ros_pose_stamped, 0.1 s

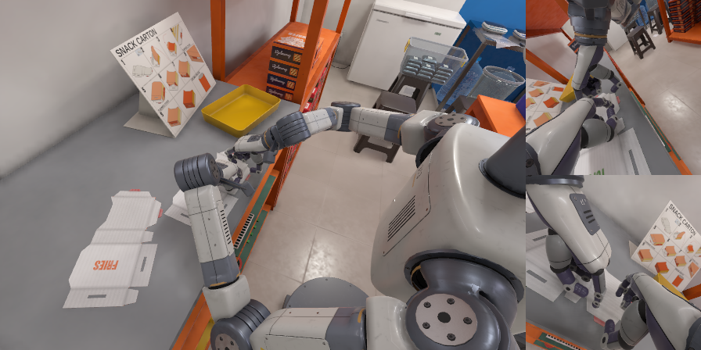R 527 -90 26, 8 0 -100, 99 7 8, 28, tips 16 18 107, 16 77 108, 6 44 74, -10 40 65, -22 39 59. L 522 6 16, 1 -8 -100, -16 98 -8, 0, tips 33 -78 95, 29 -110 121, 6 -41 64, -10 -37 59, -22 -37 54. Base. Camera 282 397 579, 24 -65 -72, -88 -45 11
right_pose: {position: {x: 0.5270, y: -0.0898, z: 0.0258}, orientation: {x: 0.683, y: 0.729, z: 0.029, w: 0.028}}
right_gripper: {position: 0.0275}
right_thumb: {thumb_x: 0.0156, thumb_y: 0.0176, thumb_z: 0.1072}
right_index: {index_x: 0.0161, index_y: 0.0766, index_z: 0.1075}
right_middle: {middle_x: 0.0062, middle_y: 0.0437, middle_z: 0.0742}
right_ring: {ring_x: -0.0096, ring_y: 0.0402, ring_z: 0.0652}
right_little: {little_x: -0.0215, little_y: 0.0391, little_z: 0.0590}
left_pose: {position: {x: 0.5221, y: 0.0059, z: 0.0164}, orientation: {x: -0.078, y: 0.996, z: -0.041, w: 0.004}}
left_gripper: {position: 0.0000}
left_thumb: {thumb_x: 0.0329, thumb_y: -0.0779, thumb_z: 0.0948}
left_index: {index_x: 0.0286, index_y: -0.1099, index_z: 0.1212}
left_middle: {middle_x: 0.0057, middle_y: -0.0406, middle_z: 0.0643}
left_ring: {ring_x: -0.0096, ring_y: -0.0374, ring_z: 0.0590}
left_little: {little_x: -0.0222, little_y: -0.0373, little_z: 0.0545}
base: {forward: 0.0000, left: 0.0000, turn_left: 0.000}

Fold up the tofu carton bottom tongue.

right_pose: {position: {x: 0.5232, y: -0.0864, z: 0.0198}, orientation: {x: 0.680, y: 0.732, z: 0.027, w: 0.026}}
right_gripper: {position: 0.0295}
right_thumb: {thumb_x: 0.0157, thumb_y: 0.0161, thumb_z: 0.1073}
right_index: {index_x: 0.0157, index_y: 0.0780, index_z: 0.1076}
right_middle: {middle_x: 0.0062, middle_y: 0.0437, middle_z: 0.0746}
right_ring: {ring_x: -0.0096, ring_y: 0.0402, ring_z: 0.0651}
right_little: {little_x: -0.0215, little_y: 0.0391, little_z: 0.0588}
left_pose: {position: {x: 0.5220, y: 0.0060, z: 0.0162}, orientation: {x: -0.080, y: 0.996, z: -0.044, w: 0.005}}
left_thumb: {thumb_x: 0.0333, thumb_y: -0.0782, thumb_z: 0.0950}
left_index: {index_x: 0.0284, index_y: -0.1097, index_z: 0.1217}
left_middle: {middle_x: 0.0057, middle_y: -0.0406, middle_z: 0.0642}
left_ring: {ring_x: -0.0096, ring_y: -0.0375, ring_z: 0.0589}
left_little: {little_x: -0.0221, little_y: -0.0375, little_z: 0.0547}
